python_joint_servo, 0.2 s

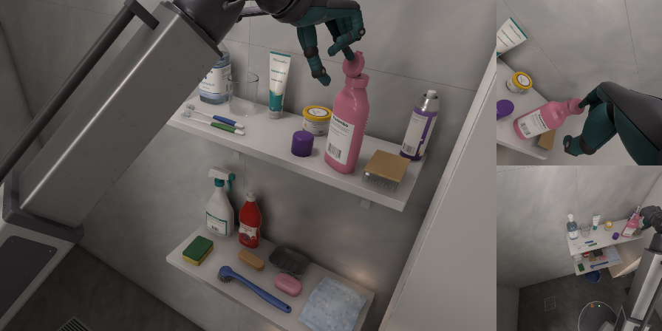R joints 74 134 274 0 -75 -24, 249 -692 1575, -12 -46 -88, 56 -76 32, 36, tips 15 10 122, 15 85 123, 6 36 86, -9 31 79, -18 32 70. Torso joints 698. Camera -284 -421 1753, 81 -19 -55, -21 -98 4
arm.servo_j([1.289, 2.338, 0.274, 0.003, -1.302, -0.417])
arm.gripper.move(0.036)
arm.move_thumb(0.015, 0.010, 0.122)
arm.move_index(0.015, 0.085, 0.123)
arm.move_middle(0.006, 0.036, 0.086)
arm.move_ring(-0.009, 0.031, 0.079)
arm.move_little(-0.018, 0.032, 0.070)
torso.move(0.698)

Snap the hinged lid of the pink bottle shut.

arm.servo_j([1.289, 2.321, 0.283, 0.003, -1.283, -0.418])
arm.gripper.move(0.035)
arm.move_index(0.015, 0.084, 0.123)
arm.move_ring(-0.009, 0.031, 0.077)
arm.move_little(-0.018, 0.032, 0.071)
